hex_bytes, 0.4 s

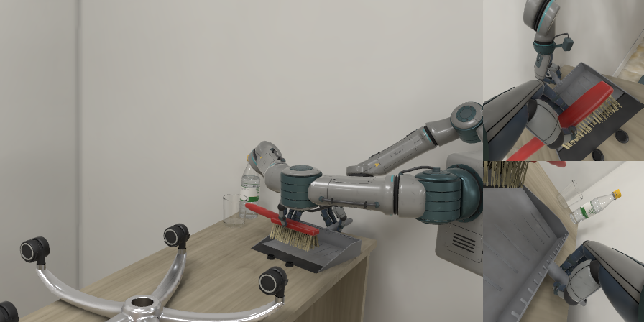R 322 659 1958, 21 95 22, -74 1 67, 17, tips 15 29 122, 21 61 122, 4 61 123, -13 61 119, -28 58 108. L 176 601 1821, 0 100 -1, -76 -1 -65, 31, tips 16 -19 122, 20 -65 123, 4 -64 122, -12 -64 119, -28 -62 108. Camera 706, 1 23 97, 100 -5 0

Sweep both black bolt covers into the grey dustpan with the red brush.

7D37FF80282B76E7EFFAE800800800800800800800800800800800800800800800843B0D8A77FF7FC78ED3F7F77F48008008008008008008008057F27FC800800800
